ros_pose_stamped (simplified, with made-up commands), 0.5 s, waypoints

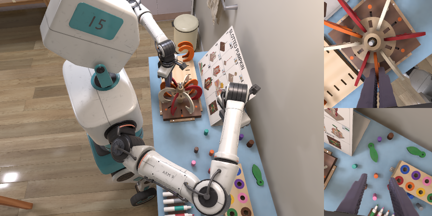R 443 -280 304, 14 0 -99, 0 -100 0, 47. L 355 106 156, 0 0 -100, -77 -64 0, 5. Base. Camera 83 -537 1138, 16 47 -87, 91 -41 -6
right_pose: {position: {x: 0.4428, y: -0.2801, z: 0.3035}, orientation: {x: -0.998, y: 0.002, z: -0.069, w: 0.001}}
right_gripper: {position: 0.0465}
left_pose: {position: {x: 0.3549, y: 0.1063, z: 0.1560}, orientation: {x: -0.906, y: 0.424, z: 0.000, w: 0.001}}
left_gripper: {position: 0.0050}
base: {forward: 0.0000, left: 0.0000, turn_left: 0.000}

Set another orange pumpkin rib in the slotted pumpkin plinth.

left_pose: {position: {x: 0.3549, y: 0.1064, z: 0.1503}, orientation: {x: -0.906, y: 0.424, z: 0.000, w: 0.001}}
left_gripper: {position: 0.0190}
